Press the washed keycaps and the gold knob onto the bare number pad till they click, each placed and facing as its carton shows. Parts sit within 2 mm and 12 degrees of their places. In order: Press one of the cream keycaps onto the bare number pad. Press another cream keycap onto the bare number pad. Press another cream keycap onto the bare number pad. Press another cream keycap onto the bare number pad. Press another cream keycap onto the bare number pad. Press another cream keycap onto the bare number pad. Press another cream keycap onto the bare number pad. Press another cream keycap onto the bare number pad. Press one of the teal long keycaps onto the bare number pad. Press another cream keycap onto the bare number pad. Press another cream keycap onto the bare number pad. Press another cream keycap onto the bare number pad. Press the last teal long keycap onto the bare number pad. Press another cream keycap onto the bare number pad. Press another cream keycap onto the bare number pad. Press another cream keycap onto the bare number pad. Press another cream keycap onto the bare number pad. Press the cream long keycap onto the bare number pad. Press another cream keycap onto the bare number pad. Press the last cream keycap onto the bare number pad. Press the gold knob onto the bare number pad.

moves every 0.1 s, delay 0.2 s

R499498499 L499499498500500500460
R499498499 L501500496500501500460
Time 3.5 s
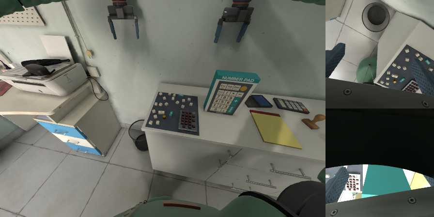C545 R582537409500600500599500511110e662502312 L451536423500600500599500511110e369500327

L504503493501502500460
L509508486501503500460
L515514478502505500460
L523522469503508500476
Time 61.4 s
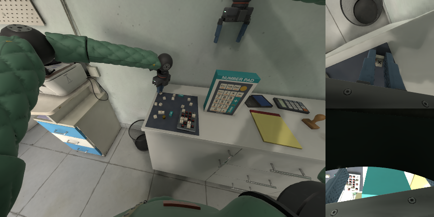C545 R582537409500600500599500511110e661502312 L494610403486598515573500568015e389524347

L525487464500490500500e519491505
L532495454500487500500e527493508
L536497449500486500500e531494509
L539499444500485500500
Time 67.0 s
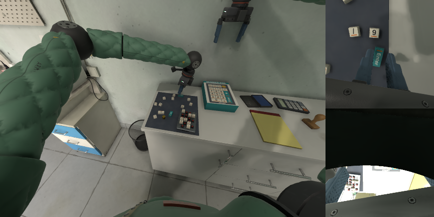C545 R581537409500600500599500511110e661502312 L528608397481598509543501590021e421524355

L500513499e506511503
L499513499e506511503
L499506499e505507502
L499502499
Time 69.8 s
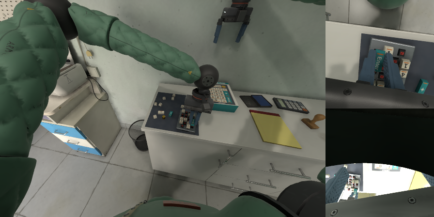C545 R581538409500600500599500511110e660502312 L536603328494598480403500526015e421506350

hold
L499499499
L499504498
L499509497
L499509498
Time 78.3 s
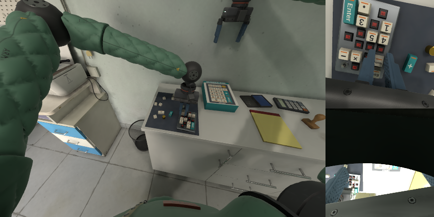C545 R582537409500600500599500511110e661502312 L527607347494598480404500526021e411511350

L500494499
L500491499500500500487
L499492499
L499497499
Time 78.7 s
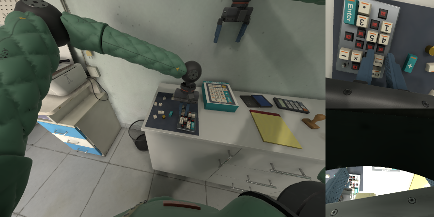C545 R582537409500600500599500511110e661502312 L527606347495598480404500526010e410511350

L499503499
L499508499
L499511499
L500513499
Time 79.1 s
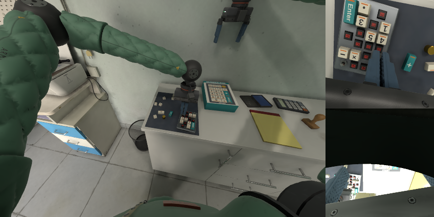C545 R582537409500600500599500511110e661502312 L527606347495598480404500526003e410511350

L500513500
L500513500
hold
hold
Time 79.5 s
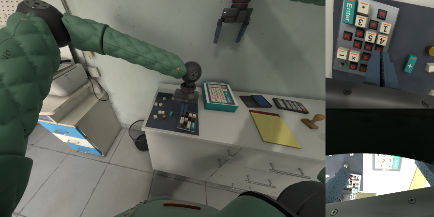C544 R582537409500600500599500511110e661503313 L527607348495598480404500526003e411512351

L499502499
L499493500500500500518
L498488506
L496487513501499500500
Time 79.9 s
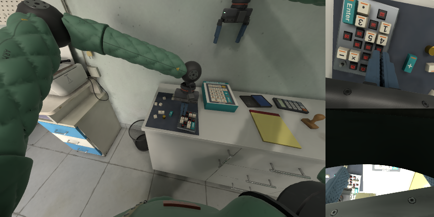C545 R582538410500600500599500511110e661502313 L527606348495598479404500526003e410511351

L491491525501496500500
L488496539500494500500e494506501
L485498553500493500500
L484500558500493500500
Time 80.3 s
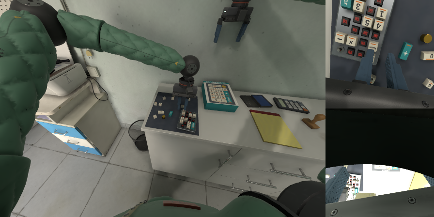C545 R581537409500600500599500511110e661502312 L524603355495598480403500523021e408510350

L484503556501493500500
L485506549501494500500
L490509534501496500500
L494510521
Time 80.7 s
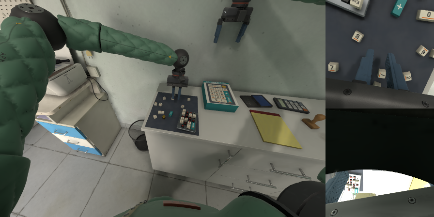C545 R582538409500600500599500511110e661502312 L519604378497598479401500513021e405514350

L497507509501499500500
hold
hold
hold
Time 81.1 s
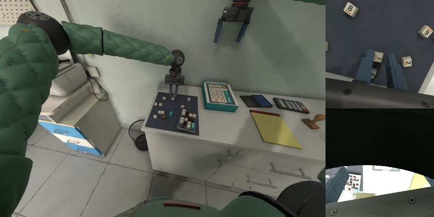C545 R582537409500600500599500511110e661502312 L516608386498598479401500511021e405518351

L499506499
L499512499
L499513499
L499507499500501500500
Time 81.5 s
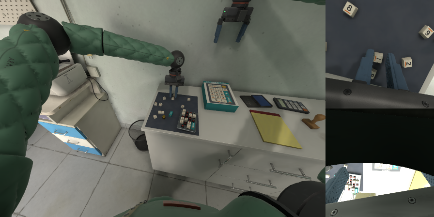C545 R582537409500600500599500511110e661502312 L516609386498598480401500511021e405518351

L500502499
L500500499500500500490
hold
hold
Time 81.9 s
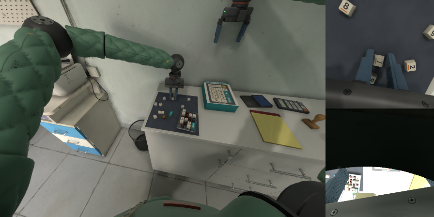C545 R582537409500600500599500511110e661502312 L516613386497598479401500511021e405520351

L499499499500500500495
L499498499500500500495
L499493499
L499486498500501500500
L500477495500505500500e504492499
L502473490500511500500e506490499
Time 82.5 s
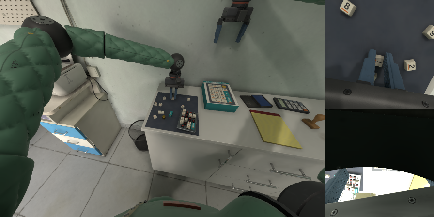C545 R582537409500600500599500511110e661502312 L516611386497598479401500511015e405520351

L505478482500521499500e508494500
L507487474500531500500
L509495468500540500500
L510497465500546500500
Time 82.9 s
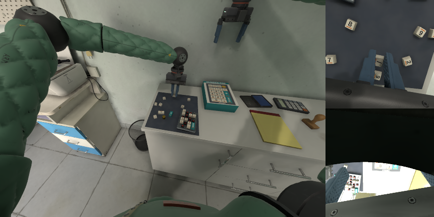C545 R582537409500600500599500511110e661502312 L518603381494598480405500532015e406515350

L511499462500548500500
L512498462500548500500e518503505
L513498464499548500500e519503505
L513499464499548500500e518501504
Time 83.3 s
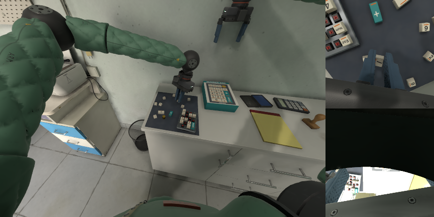C545 R582537409500600500599500511110e661502312 L522602367483598489444500583015e411515351

L512500467500543500500e516504504
L510500472500537500500e513506504
L508500479500527500500e510507504
L504501488499516500500e507506503
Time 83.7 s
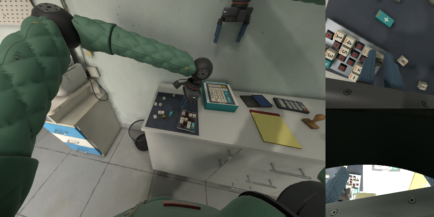C545 R581537409500600500599500511110e660502312 L528602352479598502511500599015e418514353

L502500494499508499500
hold
hold
hold
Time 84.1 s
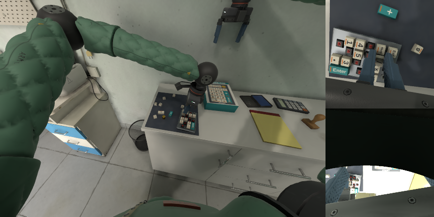C545 R581538409500600500599500511110e660502312 L530603349480598505527501596015e419515353

L501505499501502500500
L502511499501504500500
L501511499
L500506499
hold
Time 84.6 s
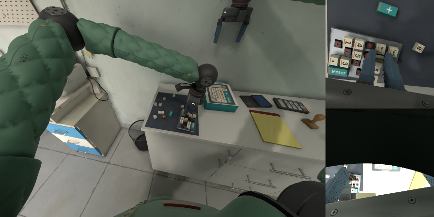C545 R581537409500600500599500511110e661502312 L530605349480598506529500596015e420516354

L499500499500500500510
L499500499500500500505
hold
hold
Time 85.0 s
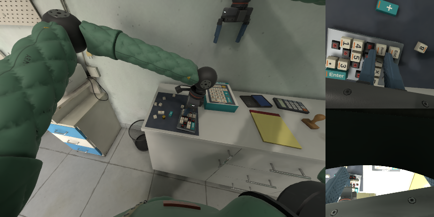C545 R581538409500600500599500511110e661502312 L530607349480598506530500595021e421517354

L499498499
L499494499
L500491499500500500487
L500492499
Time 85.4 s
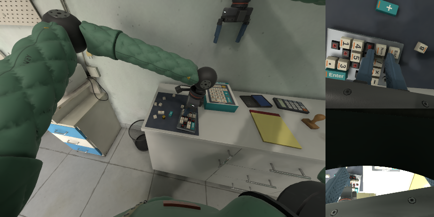C545 R581538409500600500599500511110e660502312 L530607349480598506530500595020e420517354

L500497499
L499504499
L499509499
L499511499
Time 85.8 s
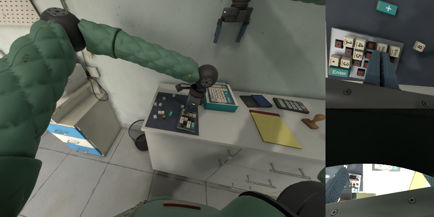C545 R581538409500600500599500511110e660502312 L530605349480598506530500595003e420516354

L499512499
L499513499
hold
hold
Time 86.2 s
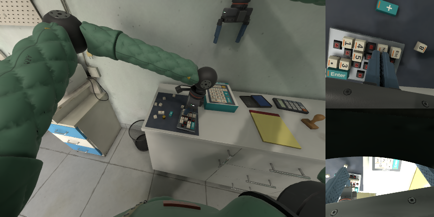C545 R582538409500600500599500511110e661502313 L531607350480598507530499595003e421517355

hold
L499502499
L499493500500500500518
L498488505
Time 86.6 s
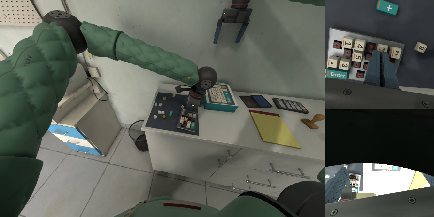C545 R582538410500600500599500511110e661503313 L531607350480598506530500595003e421518355

L495487511
L491491524e493500499
L488496537500501500500e490505500
L485498550e489507500
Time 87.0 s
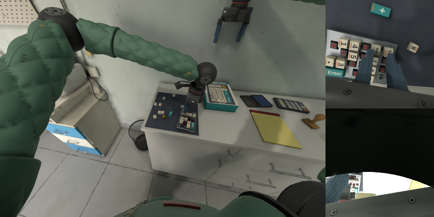C545 R581537409500600500599500511110e660502312 L529603353480598506530500595021e419516353

L484500555500501500500
L483499558
L483499558
L484501553501501500500
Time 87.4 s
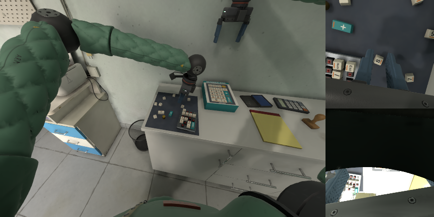C545 R581537409500600500599500511110e661502312 L523603376480598506531501595021e413517353

L486505545
L490509531
L494510520
L497506508
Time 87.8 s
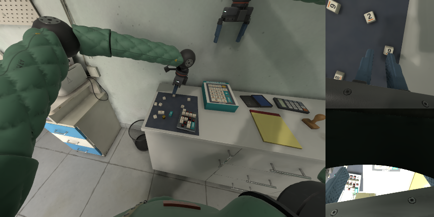C545 R582537409500600500599500511110e661502312 L518605394480598506532500595021e411521353

L499501502
hold
hold
L499506499500501500500
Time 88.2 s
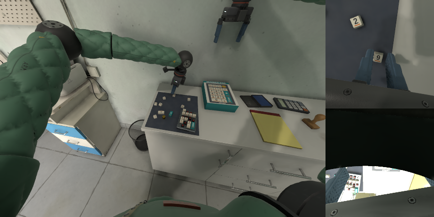C545 R582537409500600500599500511110e661502312 L517608398480598507532500595021e411523354

L499513499
L499513499e508510504
L500507499
hold
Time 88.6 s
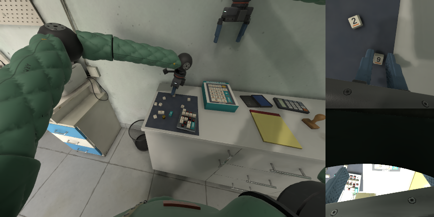C545 R582537409500600500599500511110e661502312 L517611398480598507533500595021e411525354

L499500498500500500490
L499499499
hold
L499499499500500500495
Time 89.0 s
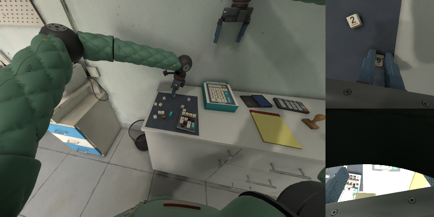C545 R582537409500600500599500511110e661502312 L517613398480598507533500595015e412525354

L499498499500500500495
L499493499
L500486498
L502477493500505499500
L504473485500512499500
L509478471500524500500
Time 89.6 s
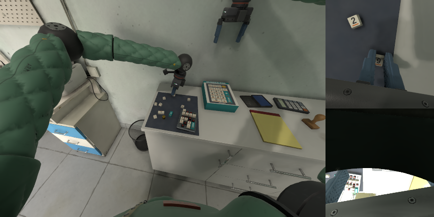C545 R582538409500600500599500511110e661502312 L517610397480598507533500595015e412524354

L514487458500535500500
L519495446500545500500e500497499
L522497439500551500500
L524498434500554500500
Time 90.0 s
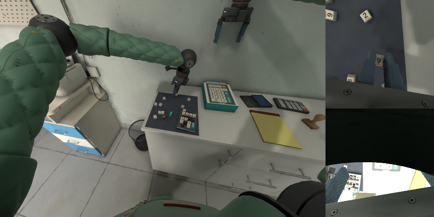C545 R582537409500600500599500511110e661502312 L521602385484598514566500575015e409518352

L523499435499553500500
L522500438499550500500e508505503
L519500448499542500500
L513500462500530500500
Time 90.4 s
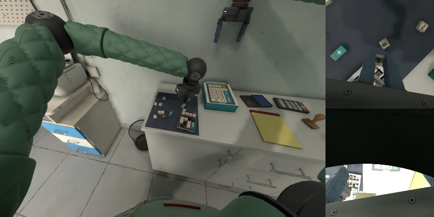C545 R582537409500600500599500511110e661502312 L530602362496598521598500518015e410518352

L508501475499519500500
L504500488499509499500
hold
L499499499
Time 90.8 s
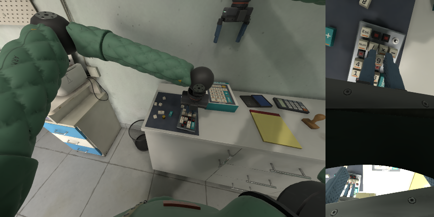C545 R582537409500600500599500511110e660502312 L536603346505598520596501473015e412518353

hold
L499500499
L500505500500501500500
L500510501
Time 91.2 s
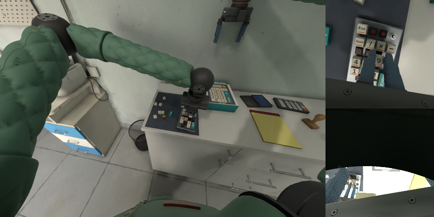C545 R582537409500600500599500511110e661502312 L537603345507598519595500470015e412519353

L500510501501501500500
L500506500
hold
L499500499500500500510
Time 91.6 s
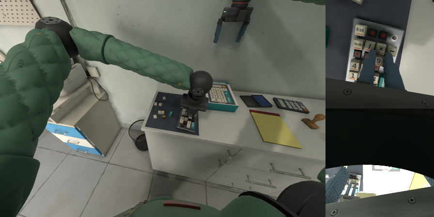C545 R582537409500600500599500511110e661502312 L537606345507598520595500469015e413521354

L499500499500500500505
hold
L499499499
hold
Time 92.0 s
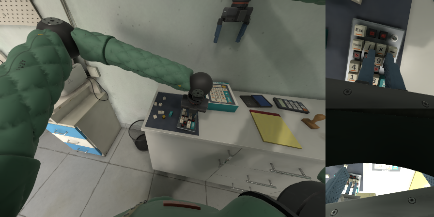C545 R582537409500600500599500511110e661502312 L537607345506598520595500469024e413522354

hold
L499498499
L499494499
L499491499500500500487
L500492499
hold
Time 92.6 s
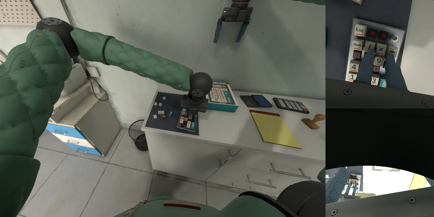C545 R582537409500600500599500511110e661502312 L537607345506598520595500469020e413521354

hold
L499500499
L499504499
L499508499
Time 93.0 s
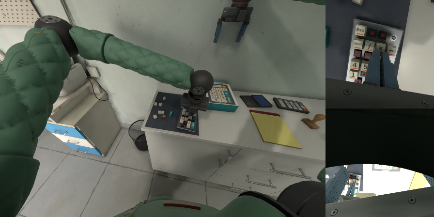C545 R582537409500600500599500511110e661502312 L537605345506598520595500469003e413520353

L499511499
L499513499
L499513499
hold
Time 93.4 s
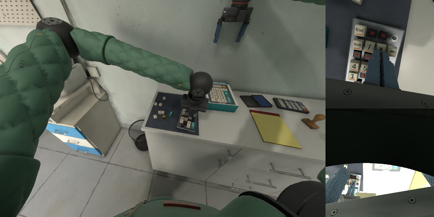C545 R582537409500600500599500511110e661502313 L537607346507598520595500469003e413522354

hold
hold
hold
L499503499
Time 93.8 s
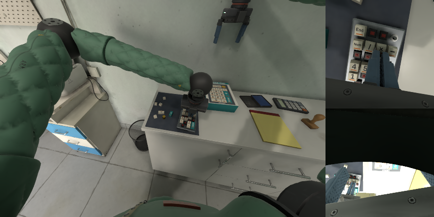C545 R582538409500600500599500511110e661503313 L537607346506598520595500469003e413522354

L499493500500500500518
L494489502
L486487505
L472491510500501500500e470498493
L460496516500502500500e458503490
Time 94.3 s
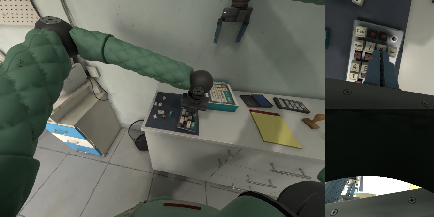C545 R582538409500600500599500511110e660502312 L536605346506598520595500469005e412520353

L454502519500503500500e452508488
L457506518e456511488
L467509515500502500500e467510490
L480510508e481510495
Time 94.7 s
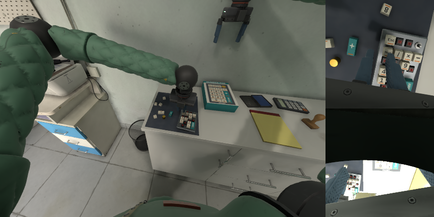C545 R581537409500600500599500511110e661502312 L522604352507598520594500467021e396520349

L490507503
hold
hold
hold
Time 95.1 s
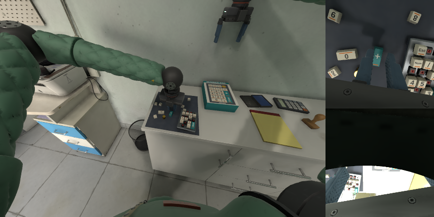C545 R582537409500600500599500511110e661502312 L513607356507598519594500465021e387523346

L499506499
L499513499
L499513499
L500507499
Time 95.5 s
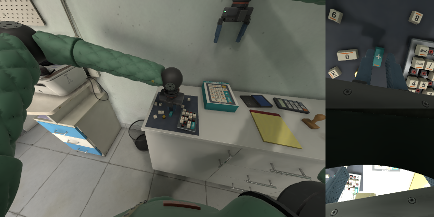C545 R582537409500600500599500511110e661502312 L512609356507598520594500465021e387525346

hold
L500500498500499500490
L499499499
hold
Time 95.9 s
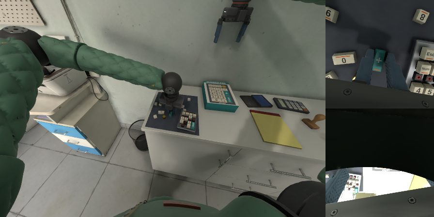C545 R582537409500600500599500511110e661502312 L513612356507598519594500465021e387526347

hold
L499498499
L499493499500500500495
L501486498
L507478495
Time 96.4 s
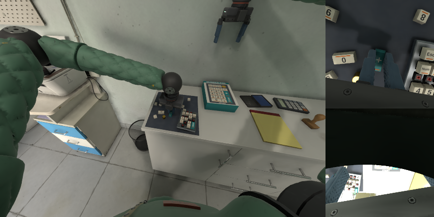C545 R582537409500600500599500511110e661502312 L512612356507598519594500466015e387526347

L515473491
L530478483500499500500
L543487476500498500500e548492515
L551496472500497500500e558496517
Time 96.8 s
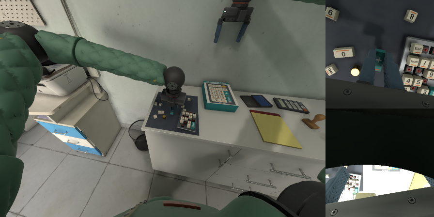C545 R582537409500600500599500511110e661502312 L515605355507598519594500466015e389522347

L550498473e556500515
L537501479500498499500e543504510
L523500486
L509500493
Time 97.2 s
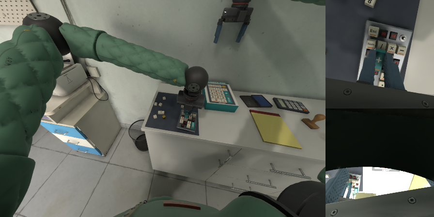C545 R582538409500600500599500511110e661502312 L534602345506598519595501469015e410518352

hold
hold
hold
L500504500
